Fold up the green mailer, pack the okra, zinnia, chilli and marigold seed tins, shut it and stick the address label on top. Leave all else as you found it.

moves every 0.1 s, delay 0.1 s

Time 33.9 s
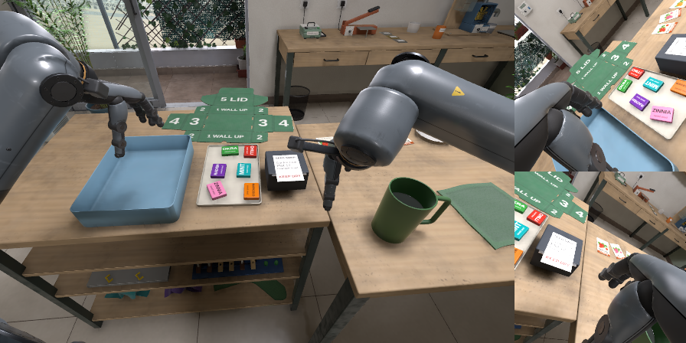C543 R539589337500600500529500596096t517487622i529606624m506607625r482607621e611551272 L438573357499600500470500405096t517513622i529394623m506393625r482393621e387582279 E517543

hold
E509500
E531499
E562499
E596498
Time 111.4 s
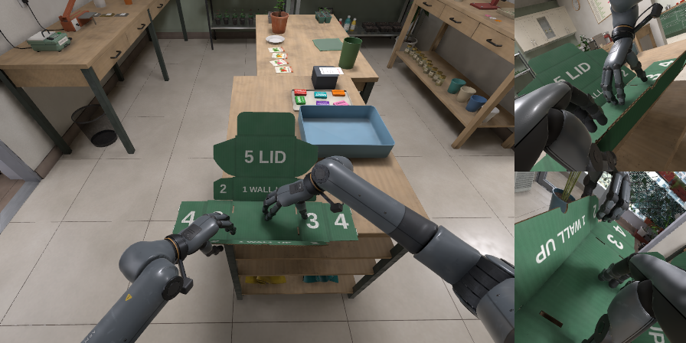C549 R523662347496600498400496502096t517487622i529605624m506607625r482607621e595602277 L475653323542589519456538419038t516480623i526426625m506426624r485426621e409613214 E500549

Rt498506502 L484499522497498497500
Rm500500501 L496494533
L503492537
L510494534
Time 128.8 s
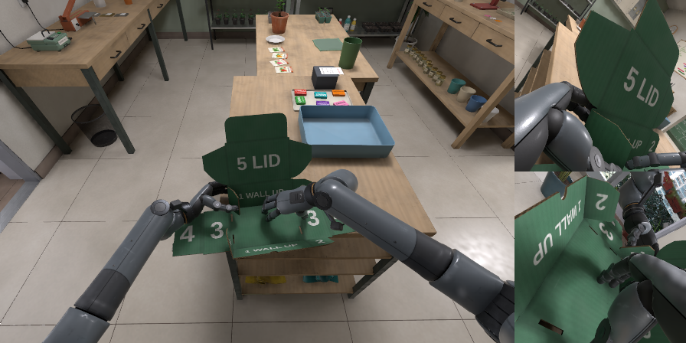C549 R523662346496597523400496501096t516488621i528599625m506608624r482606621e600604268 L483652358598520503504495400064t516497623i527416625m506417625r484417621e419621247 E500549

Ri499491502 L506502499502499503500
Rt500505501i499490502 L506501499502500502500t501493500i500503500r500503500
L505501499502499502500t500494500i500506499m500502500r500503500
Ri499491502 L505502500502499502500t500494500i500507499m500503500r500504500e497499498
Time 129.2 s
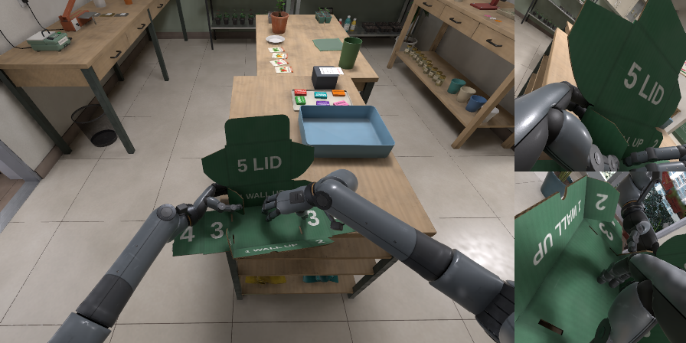C549 R523662346496597523400496501096t517488621i528599625m506608624r482606621e600604268 L486652356597524506506499400048t517484623i527420625m506418624r485421621e419621245 E500549

Rt501504501 L504502499t500493499i500507499m500504500e497499499
L503502500500500501500t500493499i500508499m500504500r500503500
L503503500t500492499i499508499m500504500r500503500
Ri499492501 L503502500t500492499i499508499m500504500r500504500
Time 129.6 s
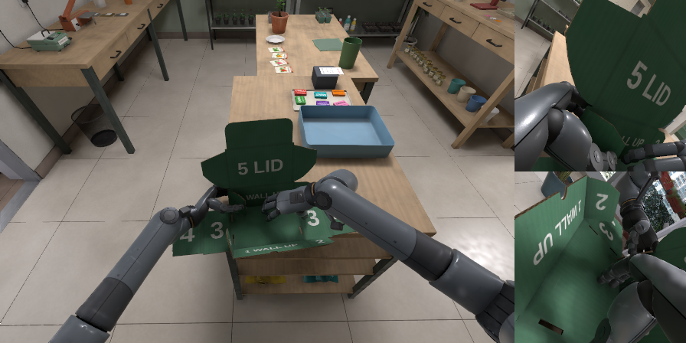C549 R523662346496597523400496501096t517488621i528599625m506608624r482606621e600604268 L487652355596525507507501400039t517479623i526425624m506422624r485425621e418621244 E500549

L503502500t500492499i500508499m500504500r500504500
L503502501t501492499i499509499m500504500r500504500
Ri499491502 L504502501t501492498i499509498m500505499r500504500
Ri499490503 L504502501
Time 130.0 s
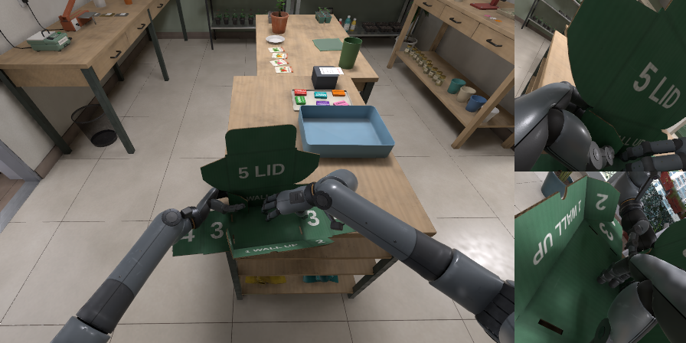C549 R523662346496597523400496501096t517488621i528600625m506608624r482606621e600604268 L488652355596525507507501400026t516471622i526431624m506427624r485429621e419621244 E500549

L505502501t500493498i500507498m500504499r500503500
Ri499492501 L504502502t500496500i500504500m500502500
Ri499493501 L503502502t500496500i500504500m500502500
Ri499495500 Lt500499500i500502500
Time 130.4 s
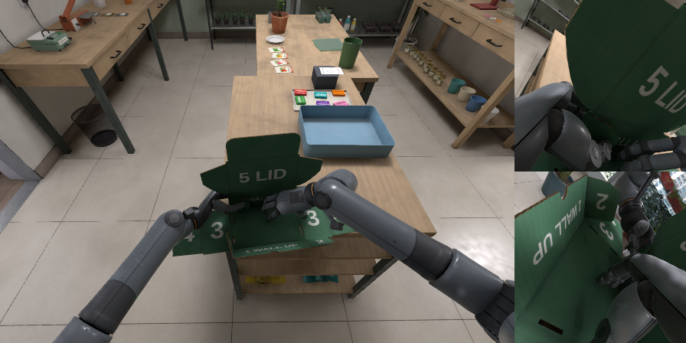C549 R523662346497597523400496501096t517488622i528598626m506608624r482606621e600604268 L490652354596525507507501400014t516465621i525437622m506431623r486433621e419621244 E500549

Ri500498500 Lt500497499i500505499m500503500r500502500
Ri500500499 Lt500494499i500507499m500504500r500503500
Ri500502499 Lt500491498i500509498
Ri500503499 Lt500496499i500505499
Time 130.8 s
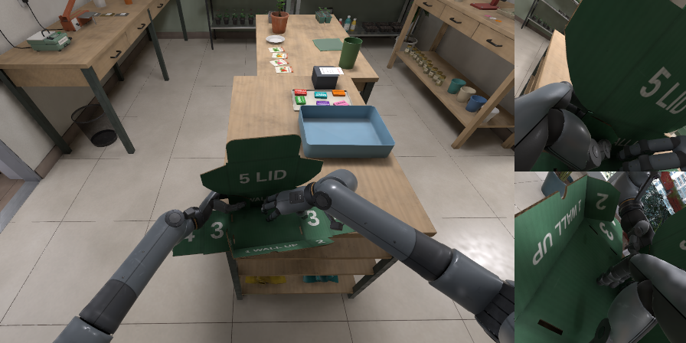C549 R523662346497597523400496501096t517488622i528597626m506608624r482606621e600604268 L490652354596525507507501400010t516463621i525439623m506434623r486435621e419621244 E500549

R503511502499501500500i500505498 L501502503499501500500t500497500i500505499m500502500r500504500
R503508502499503500500i500506498 L501502507499503500500t499498500i500504499
R502505503500505500500i501507497 L502502510500505500500t499500500i500502500
R501505504500506501500i501507497 L503502512500506500500t499498500i500500501r500502500
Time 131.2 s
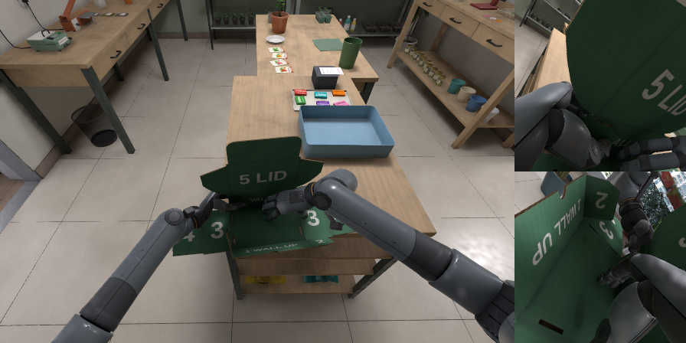C549 R523662346498597523400497504096t516490622i528600625m506608624r482606621e600604267 L490652356597525504505500400008t515463622i525440623m506437623r486439621e419621247 E500549

R499505503500507501500t502502500i501507497 L503501512500507500500t499499500
R499505502500507500500i501507497 L501500511500507501500t500502501i500499501m500499501
R499505502500505501500i501507497 L501500509500505501500
R499505501t503503501i501507497 L501500505500502500500t501501501m500500501r500502500
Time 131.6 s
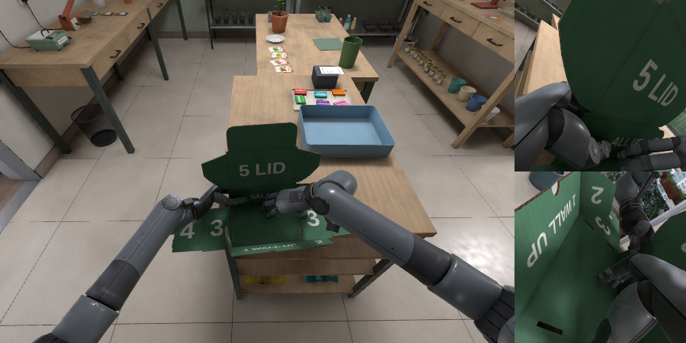C549 R523662347500597523401498512096t516489622i529603624m506608624r482606621e599606266 L490652359597525496496500400010t515464622i525438625m506437623r486440621e420620253 E500549

Ri501507497 Lt500499500i500502499
Lt501499500
Rt503504501
Rt504504501 Li500501500
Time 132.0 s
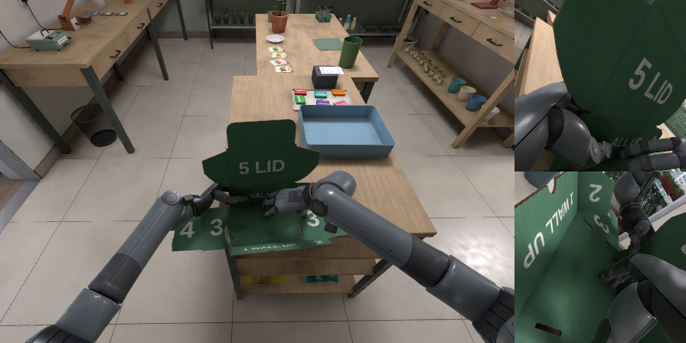C549 R523662348501597523401498514096t516489621i529607623m506608624r482607621e599606265 L490652360597525494494500400012t515466623i525438624m506437624r486442621e420620255 E500549

hold
Lt501500500
Ri500503499
Li500501500
Rt504504501r500501499
Ri500501500
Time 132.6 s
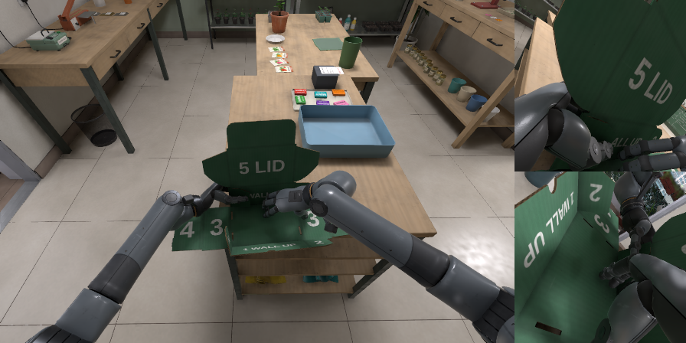C549 R523662348501597523401498514096t516489621i529609622m506608624r482607621e599606265 L490652360597525494494500400013t516467623i525437625m506437624r486442621e420620255 E500549

Ri500497501
Rt505504501
Ri500497501
Ri500498501
R499504499499501502500i500498501r500500501
hold
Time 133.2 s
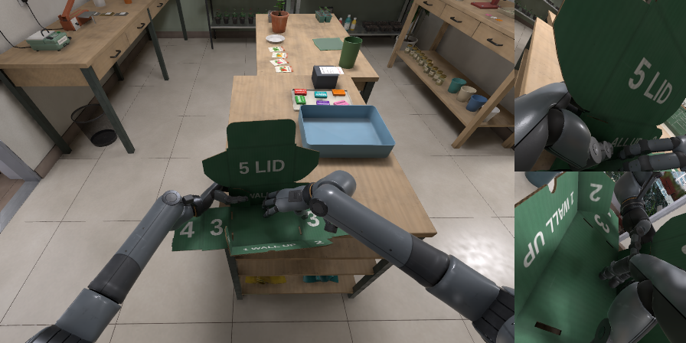C549 R523662348501597523401498514096t517489621i529607623m506608624r482607621e599606266 L490652360597525494494500400013t516467623i525437625m506437624r486442621e420620254 E500549

Ri500498501
hold
hold
hold
Rr500500499
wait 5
Rt505504501
hold
Ri500498500
hold
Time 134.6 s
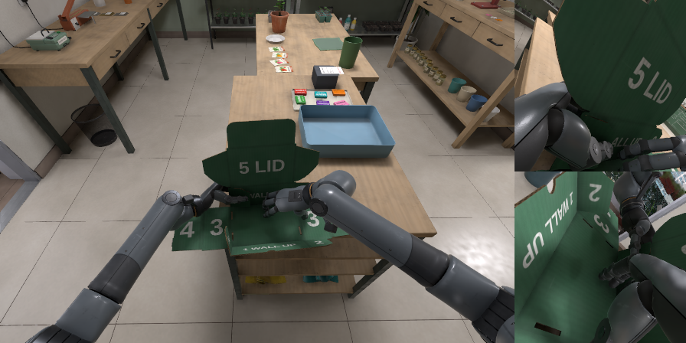C549 R523662348501597523401498514096t517489621i529606623m506608624r482607621e599606266 L490652360597525494494500400013t516467623i525437625m506437624r486442621e420620254 E500549

Rr500500501
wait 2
Rr500501500
hold
Ri500498500
Ri500497501
Ri500496501r500501499
Ri499494502
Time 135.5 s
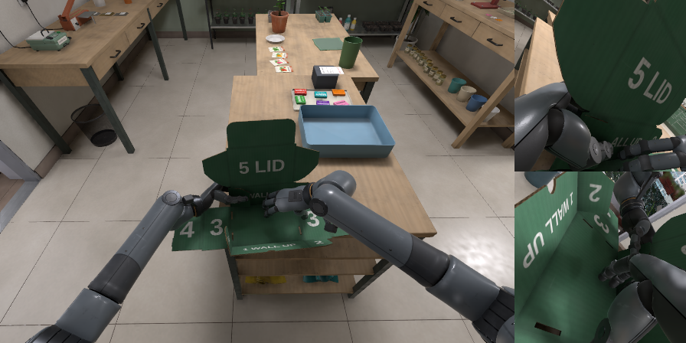C549 R523662348501597523401498514096t517489621i529604623m506608624r482607621e599606265 L490652360597525494494500400013t516467623i525437625m506437624r486442621e420620254 E500549

Ri499493502
R500505499i499491502
Ri499491502
Ri499490502
Ri499490502
R501505499i499490502 Lt500498500i500503499
R501503499i499491502 L500501500500501500500t500497499i500504499m500501500
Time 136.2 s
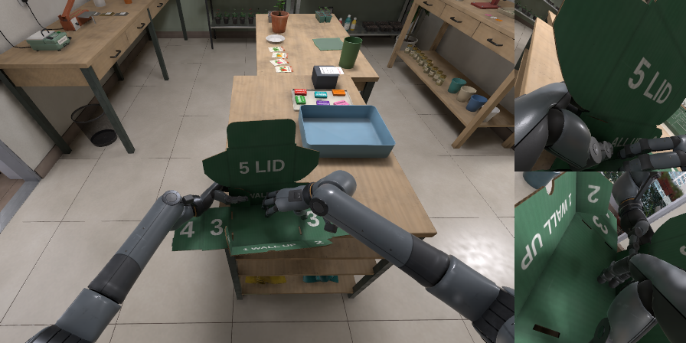C549 R523662348500597523401497514096t518489621i528600625m506608624r482607621e599606265 L490652360597525494494500400013t516467623i525437625m506437624r486442621e421620255 E500549

R501501499t503504501 Lt500495499i500505499
R501499499t502503501 L500500500500501500500t500492497i499509497m500503499
R501498499t500502501 L500500499500501500500t500490497i499511496m500503499
R501496499t498500501 L500500499500502500500t500489497m500503499
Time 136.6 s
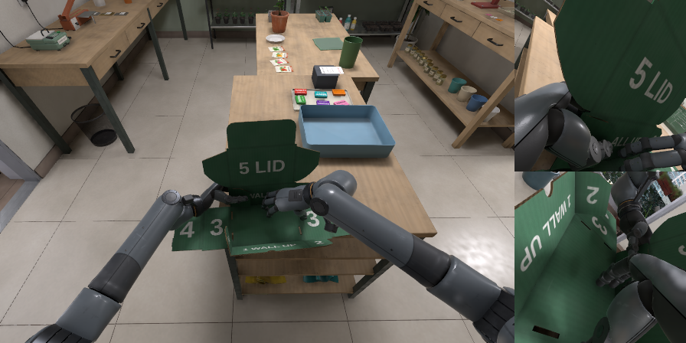C549 R523661347500597523401496514093t521491622i528593626m506608624r482607621e599606265 L490652359597525493493500400010t516465623i525438625m506438624r486442621e420620255 E500549

R501495500t497497500i500504500 L500500499t501486495i499512496m500503499
Rt497496499i501512498 Lt502483494i499513495m500503499
Rt498496499i501513497 Lt502480492i499515494m500503498
Ri501510497 Lt503477490i499518493m500504498
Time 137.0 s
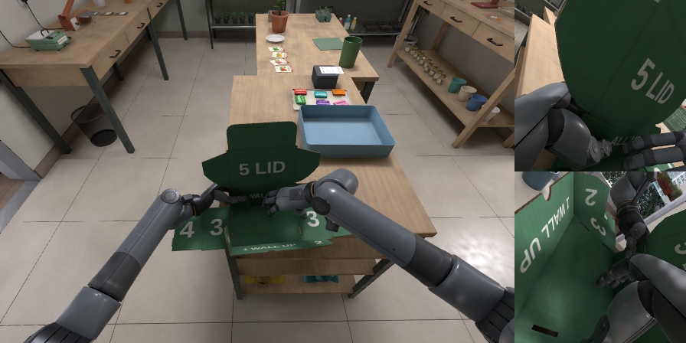C549 R523660347500597523401496515096t518490623i528596626m506608624r482607621e600605265 L490652359596525491491500400006t516463623i525439624m506442623r486442621e420620255 E500549

Lt503474488i498520492m500505498
Lt503474488
L500501500t503473488i498521491m500506498r500502500
L500501502501502500500
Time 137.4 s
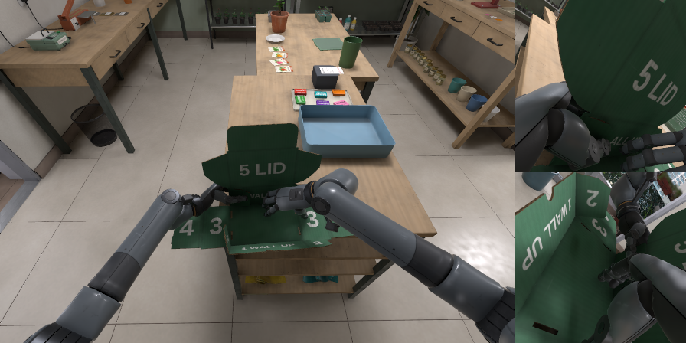C549 R523660347500597523401496515096t517487622i529604624m506608624r482607621e600605265 L490652359596525492491500400005t515462622i525440624m506442623r486442621e420620255 E500549

L502501508500506500500
L504501513500509499500
hold
hold
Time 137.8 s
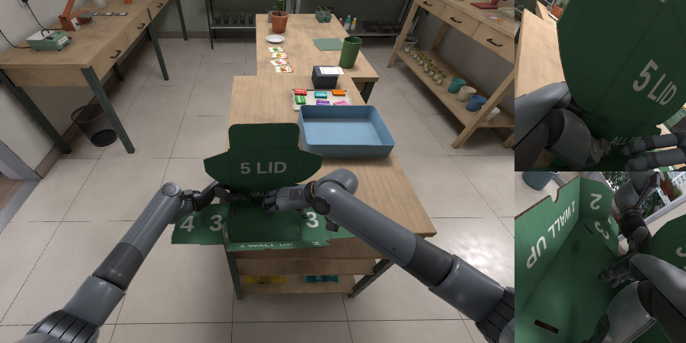C549 R523660347500597523401496515096t517487622i529604624m506608624r482607621e600605265 L491652362596524484483500401005t515463622i525440624m506443623r487444621e423618263 E500549

hold
R499499499
hold
L500501501
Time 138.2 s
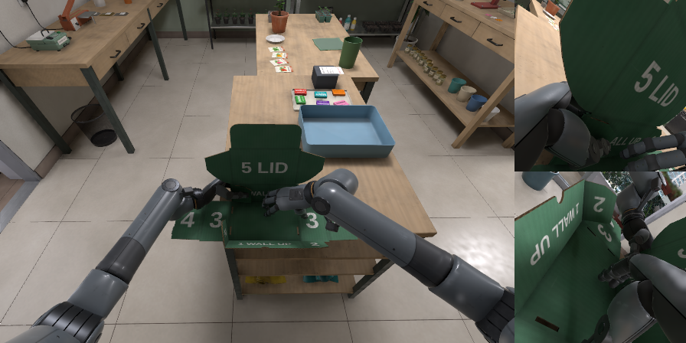C549 R523660347500597523401496515096t517487622i529604624m506608624r482607621e600606265 L491652362596524483483500401005t515462622i525440624m506442623r487444621e423618263 E500549

R500504500
R500509500
R500512500
R500512501
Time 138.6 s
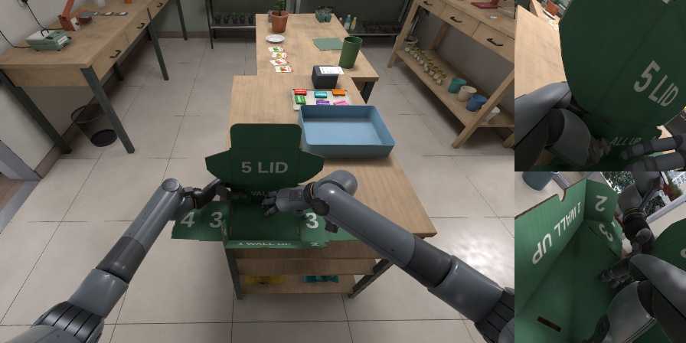C549 R523661347500597523401496515096t517487622i529604624m506608624r482607621e599606265 L491652362596524483483500401005t515463622i525440624m506443623r487444621e423618263 E500549

R501510500
Rt500502501
Ri500503499 Lm500506497r500504498
Rt500503501
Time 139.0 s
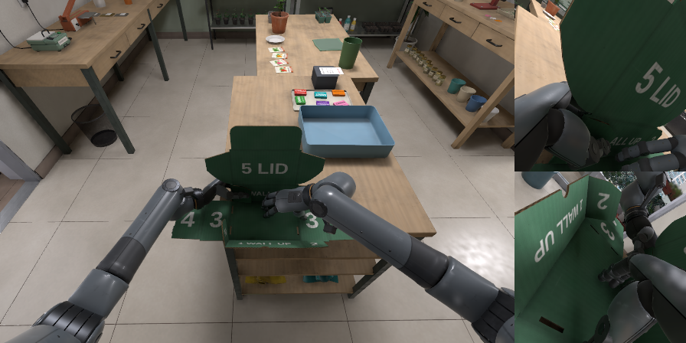C549 R522662348500597523401496515096t517485621i529604624m506608624r482607621e599606266 L491652363596524483483500401005t515463622i525440624m506442623r487444621e423618264 E500549

Lt504476490i499517493r500503499
Rt501504501i500503499 L499502501503502501500t501490497i500507498m500502499r500501500
L498503500506503503500t500501500i500499500m500499500r500499501
Ri500503499 L497505500508503504500t500501500i500499500r500498500
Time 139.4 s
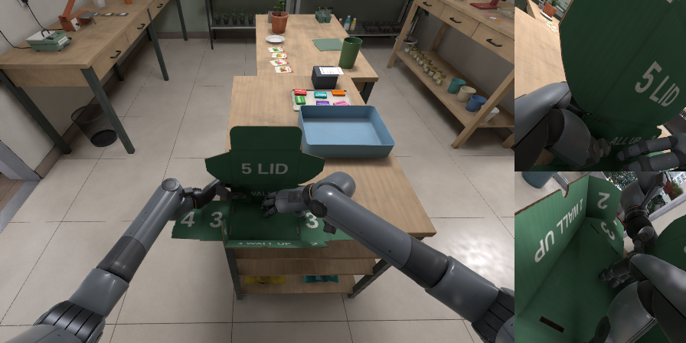C549 R523662348501597523401497515096t516485621i529606624m506608624r482607621e599606266 L491652363595526483481503402006t515463623i525440624m506442623r487445621e423618264 E500549

Rt501505502 L496506499508503505500t499499500i500501500r500499500
L497505499509503504500t499500500i500501500r500498500
Rt501506502 L497504499509503504500t499501499i500500499m500498500r500497500
L498504499508503504500t500510500i501494499m500491501r499491500
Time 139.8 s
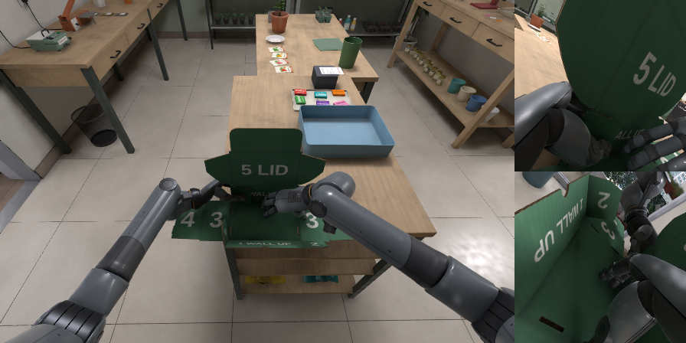C549 R523662348501597523401497515096t517486621i529607623m506608624r482607621e599606266 L490654362592534483477515404009t515464623i525436625m506441623r487443621e423618264 E500549

Ri500501500 L499504499508503504500t501507500i500498499m500496501r500495500
Rt502506502 L499503499510505504500t502511500i500495499m500493501r499491500
L500502500511507504500t502508500i500497499
Rt502507502 L502502500511508503500t502513500i501492499m500491500r499490500
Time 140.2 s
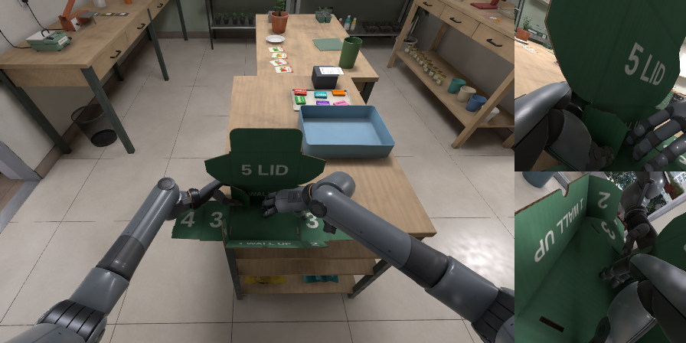C549 R523662348501597523401497515096t517485621i529607623m506608624r482607621e599606266 L489656361589542482470526408026t516474623i526429624m506434624r486435621e424618264 E500549

Ri500499500 L502502500511508503500i500495500m500495501r500496500
Rt502508502 L502502500511508504500t501512500i501491500m500491500r499492500
L502502500511508504500t500503500i501493500m500495500r500495500
L502502499511508503500t499503501i501489500m500490500r499490500
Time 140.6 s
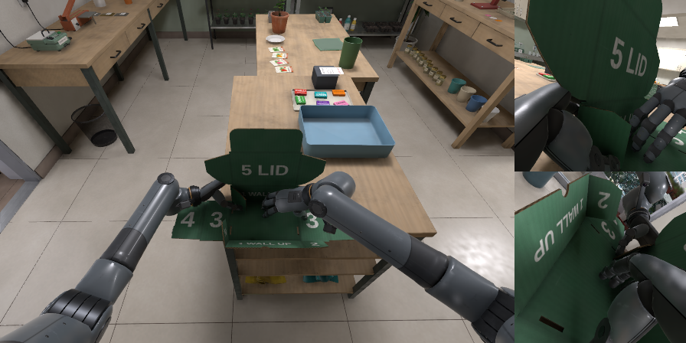C549 R523662348501597523401498515096t517485621i529608622m506608624r482607621e599606266 L489656360584550480458539418048t518487623i527421624m506425625r485426621e425617268 E500549

Rt502509503i500498501 L502502499511508503500t499502500i501494500r499492500
Rt502510503 L502501500507505503500t499502500i500500501
Rt502511503i500497501 Lt500501500i500504501
hold
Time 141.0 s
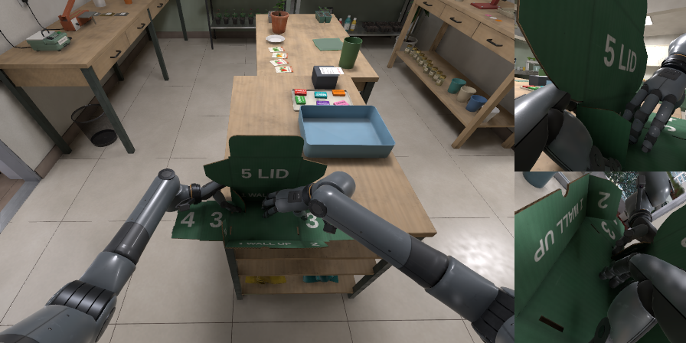C549 R523662348501597523401498515096t517485621i529608623m506608624r482607621e599606266 L490657359581555479449547428057t517489623i527414624m506417625r484417621e426616271 E500549

Ri500497501 Li500502500
Ri500496501
Rt502510502i499495501
Rt502509502i499493502 Lt499501501i500501500
Rt502508502i499490503
Rt502507501i499487504 Lt499501500
Rt501506501i499486504 Li500501500
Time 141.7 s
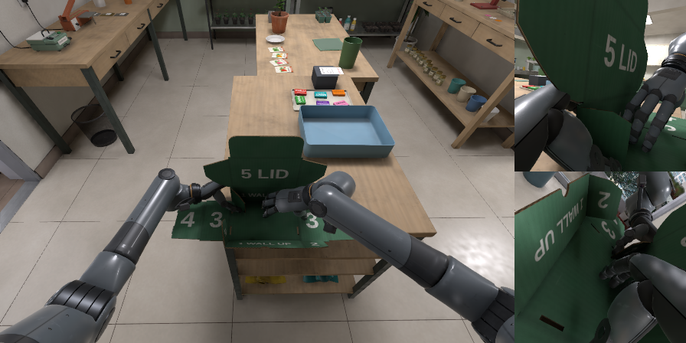C549 R523662348501597523401498515096t517486621i529607622m506608624r482607621e599606266 L489657359580556479449546428056t517489624i527417625m506417625r484417621e426616271 E500549

Ri498485504
hold
Rt502507502i499486503 Li500502500
L501503501
